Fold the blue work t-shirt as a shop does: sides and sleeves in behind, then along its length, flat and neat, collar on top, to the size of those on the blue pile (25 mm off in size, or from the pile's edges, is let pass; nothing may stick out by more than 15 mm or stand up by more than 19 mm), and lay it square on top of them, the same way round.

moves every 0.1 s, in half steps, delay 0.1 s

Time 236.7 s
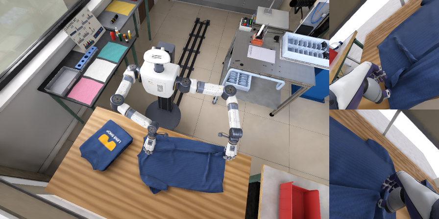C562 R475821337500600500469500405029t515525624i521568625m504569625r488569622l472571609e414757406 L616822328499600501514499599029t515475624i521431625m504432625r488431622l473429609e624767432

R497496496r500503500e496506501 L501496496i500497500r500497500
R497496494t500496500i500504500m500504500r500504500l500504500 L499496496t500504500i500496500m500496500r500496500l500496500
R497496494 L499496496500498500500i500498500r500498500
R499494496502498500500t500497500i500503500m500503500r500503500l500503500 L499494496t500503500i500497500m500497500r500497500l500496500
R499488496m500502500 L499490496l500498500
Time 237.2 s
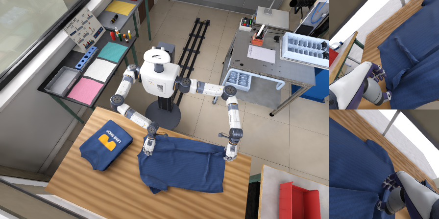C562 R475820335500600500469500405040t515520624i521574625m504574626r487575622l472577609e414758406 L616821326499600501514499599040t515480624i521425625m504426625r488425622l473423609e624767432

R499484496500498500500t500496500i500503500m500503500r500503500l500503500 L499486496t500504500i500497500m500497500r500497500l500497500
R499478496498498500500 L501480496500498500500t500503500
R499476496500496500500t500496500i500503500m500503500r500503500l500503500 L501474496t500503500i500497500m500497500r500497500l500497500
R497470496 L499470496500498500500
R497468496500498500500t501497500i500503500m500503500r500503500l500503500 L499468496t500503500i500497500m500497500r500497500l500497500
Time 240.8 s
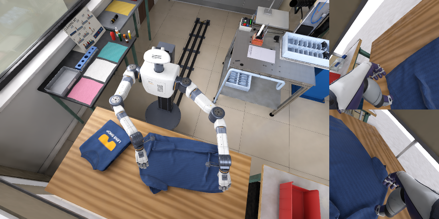C562 R465804313500600500526500403063t515508624i521586625m504586625r487585622l472588609e413760406 L595812278513599501500499600058t514490624i521417625m504417625r488416622l472414609e593767384

hold
hold
hold
L499504496
L499508492
L496516486500500502500
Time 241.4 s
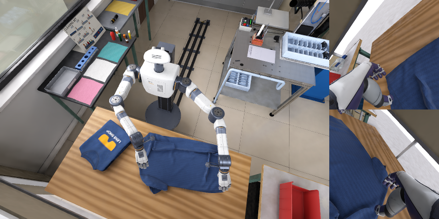C562 R465804313500600500526500403063t515508624i521586625m504586625r487585622l472588609e413760406 L595812277514599501500499600058t514490624i521417625m504417625r488416622l472414609e592767383

L495522483
L495526481498500502500
L495528481498500502500
L497526484
L498524486500500502500
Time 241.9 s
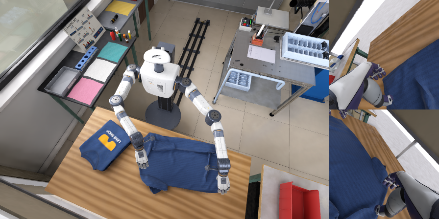C562 R465804313500600500526500403063t515508624i521586625m504586625r487585622l472588609e413760406 L594818273511599500500500600058t514490624i521417625m504417625r488416622l472414609e587769379

L499524492500500502500
L499524496
L500522498
L500522500
L500520500
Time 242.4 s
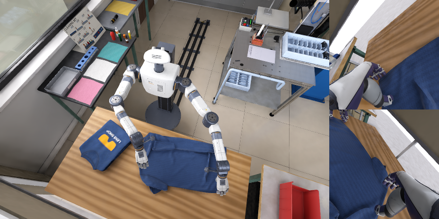C562 R465804313500600500526500403063t515508624i521586625m504586625r487585622l472588609e413760406 L593824271510599500500500600058t514490624i521417625m504417625r488416622l472414609e582772377

L500518500
L500514500
L500508500
hold
Lt501500500
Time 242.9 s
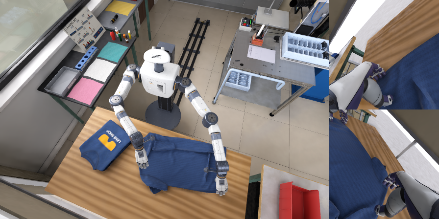C562 R465804313500600500526500403063t515508624i521586625m504586625r487585622l472588609e413760406 L593827271510599500500500600058t514490624i521417625m504417625r488416622l472414609e582774377

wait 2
Lt501496500i500502500m500501500r500506500l500506500
Lt501490500i500505500m500503500
Lt501484499i500509500m500504500
Lm500504500r500503500l500502500
Lt501488498i500509499m500505499r500505500l500504500
Lt500495499m500506499r500507500l500506500
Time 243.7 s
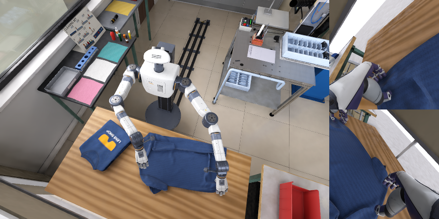C562 R465804313500600500526500403063t515508624i521586625m504586625r487585622l472588609e413760406 L593827271510599500500500600041t516477624i521423625m504420625r488422622l472421609e582774377

Lt500498500i500504500m500504500r500505500
Lt499504501i500500501m500501501r500500499l501500500
Lt499509501i500497501m500498501r500495500l500496500
Lt499510501i500496500l500495500
Lt500509501
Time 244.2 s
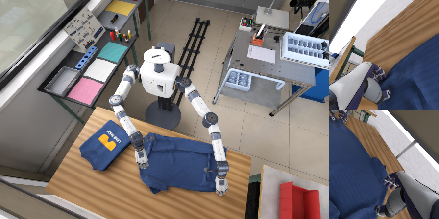C562 R465804313500600500526500403063t515508624i521586625m504586625r487585622l472588609e413760406 L593827271510599500500500600035t515476624i521427625m504425625r488426621l473424609e582774377

Lt500506501i500495501
L502506500t500505500
Li501496501
Lt501496500i500501500m500501500r500506500l500506500
Lt501488499i500504500m500503500
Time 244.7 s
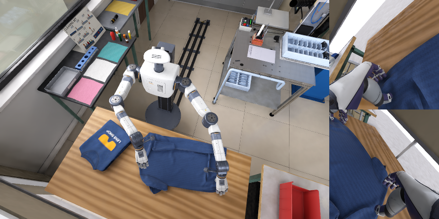C562 R465804313500600500526500403063t515508624i521586625m504586625r487585622l472588609e413760406 L593827271510599500500500600047t514485624i521424625m504424625r488423622l472421609e582774377

Lt501482497i500507499m500504499
Lt501483497i500508499m500504499r500502500l500502500
Lt501488498i500509499m500505499r500503500l500503500
Lt500495500i500505500r500504500l500504500
L500506502t500497500i500505500m500504500r500504500l500505500
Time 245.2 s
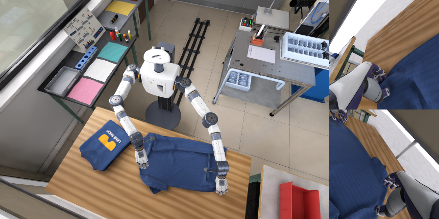C562 R465804313500600500526500403063t515508624i521586625m504586625r487585622l472588609e413760406 L593827271510599500500500600021t516466622i521432624m504429624r488430622l472428609e582774377

Lt500500501i500503500m500503500r500504500l500505500
Lm500503500r500504500l500504500
Lt500501500r500504500l500503500
Lt500497499i500504499m500503500r500503500l500503500
hold
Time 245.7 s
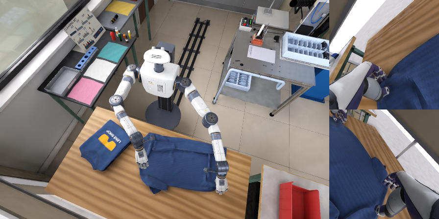C562 R465804313500600500526500403063t515508624i521586625m504586625r487585622l472588609e413760406 L593827271510599500500500600016t516465623i521435625m504434624r488437622l472435609e582774377

Lt501493498i500505499m500503500
Lt501491497i500506499m500503499r500501500
Ll501501500
Lt500494498i500504499m500502499r500502500
Li500504499m500502500l500502500
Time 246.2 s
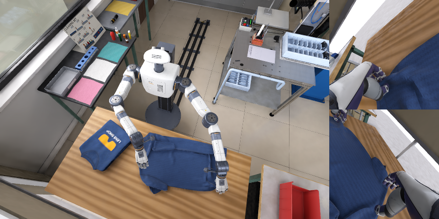C562 R465804313500600500526500403063t515508624i521586625m504586625r487585622l472588609e413760406 L593827271510599500500500600005t517459621i520440624m504438624r488439622l472437609e582774377

Lt500495499
Lt500494498m500502500r500501500
Li500505499r500501500l500501500
Lt500494498m500502500r500502500
Ll500501500
Lt500493498i500505499m500502500
Li500506499m500503499r500501500l500501500
Ll500501500
Lt500492497m500503499r500502500l500502500
Li500507498
hold
Lm500503499
Lt500491497
L502504502500500500500
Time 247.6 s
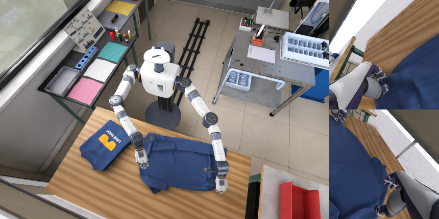C562 R465804313500600500526500403063t515508624i521586625m504586625r487585622l472588609e413760406 L593827271510599500500500600002t516459622i521441624m504441624r488444622l472442609e582774377

L503500504496500501500e522492509
L505492505492498499500m500503499r500501500l501501500
L505484507488498500500
L504480510486498500500
L504478510484498501500t500490496
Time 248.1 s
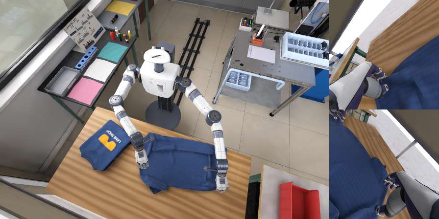C562 R465804313500600500526500403063t515508624i521586625m504586625r487585622l472588609e413760406 L594825272511599493499507600002t516458622i521441625m504442624r488444622l473443609e588772380

L504480510482496499500
L504482512480496499500
L502484514480498499500i499508497
L502486514480498499500
L502488514477496498500m500503499
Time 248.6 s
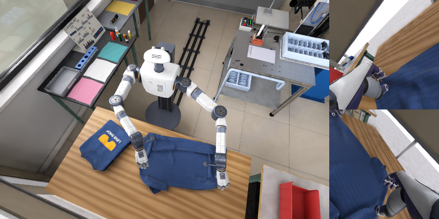C562 R465804313500600500526500403063t515508624i521586625m504586625r487585622l472588609e413760406 L595820274512597477496523597002t516458622i521441625m504441624r488445622l473443609e599771389

L504490514475496498500i500508498
L504490515475498498500
L504490515475498498500
L503494516478496499500r500501500l500501500
L502496512480496499500m500504499
